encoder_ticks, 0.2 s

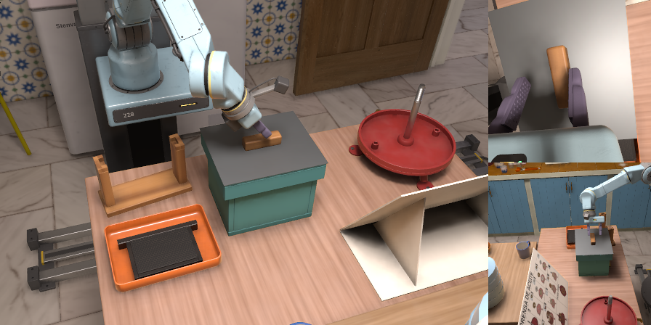R joints -6 40 3 74 16 77 60, 659 194 227, 1 59 -81, 100 0 1, 50. Torso joints 483. Base. Camera 1419 -116 878, -70 25 -67, 31 95 2
1983,2506,2087,2889,2228,2920,2733,50,483,0,0,2048

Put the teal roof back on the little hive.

1980,2480,2081,2848,2192,2988,2749,50,483,0,0,2048
